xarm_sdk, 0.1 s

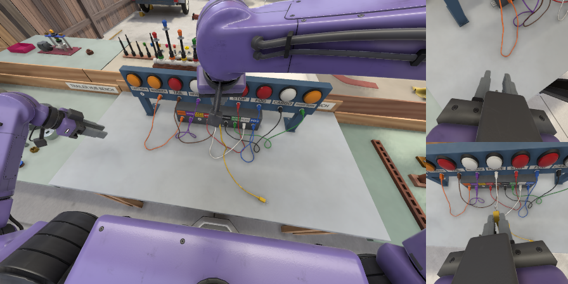R 440 34 363, 49 7 -87, 15 -99 0, 12. L 410 489 183, 35 -35 -87, -71 -71 0, 29. Base. Head 7 56. Camera 121 9 624, 55 7 -83, 12 -99 0
right.set_servo_cartesian([439.5, 33.6, 362.6, 179.7, -30.0, 8.9])
right.set_gripper_position(111)
left.set_servo_cartesian([409.5, 489.4, 183.2, 179.9, -30.0, -44.8])
left.set_gripper_position(265)
base.move(0.0, 0.0, 0.0)
head.move(7.1, 56.1)

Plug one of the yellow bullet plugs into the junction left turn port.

right.set_servo_cartesian([447.0, 48.2, 369.5, 179.7, -30.0, -4.5])
right.set_gripper_position(0)
left.set_servo_cartesian([409.4, 489.2, 183.2, 179.9, -30.0, -44.9])
base.move(0.2, 0.0, 0.0)
